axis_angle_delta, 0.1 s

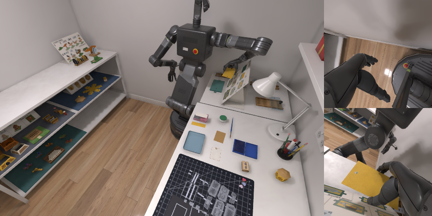R 87 -324 954, -14 5 -99, -11 99 7, 81, tips 16 0 124, 24 96 125, 7 95 125, -10 40 65, -21 39 59. L 68 298 656, -29 -45 -85, -34 -78 53, 96, tips 15 12 123, 21 -106 124, 4 -106 125, -13 -107 122, -28 -104 102. Base. Camera -1271 -694 1710, 55 50 -67, 63 -77 -6

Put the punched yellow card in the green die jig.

right position: 0.4 2.5 -4.0; rotation: -0.58 0.00 0.82 1.8; gripper: 7.8; thumb: 0.0 0.2 0.0; index: 0.0 -0.1 0.0; middle: 0.0 0.0 0.0; ring: 0.0 0.0 0.1; little: 0.0 0.0 0.0
left position: 0.0 0.0 0.0
base: 0.0 0.0 0.0
